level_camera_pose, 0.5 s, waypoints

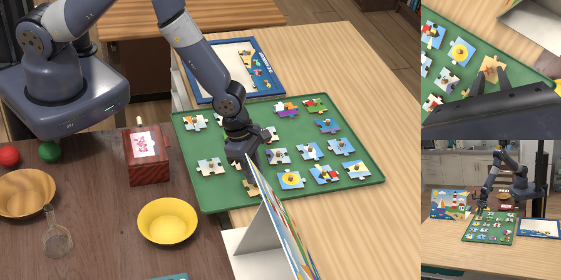R 144 960 957, 33 93 -18, -48 1 -88, 30. Base. Camera 1011, 2 66 75, 100 -3 0
R536740489533593482452501412030 B500500500

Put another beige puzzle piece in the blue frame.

R537745489
